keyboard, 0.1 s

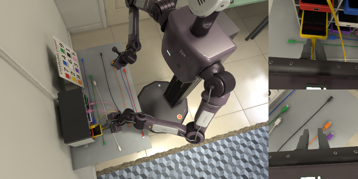R -101 1135 639, -53 81 26, 44 0 90, 21. L -140 1161 203, -67 71 -19, -27 0 96, 10. Base. Camera 1255, 3 93 37, 100 -4 0

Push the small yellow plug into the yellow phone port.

L> a2 s1 x10
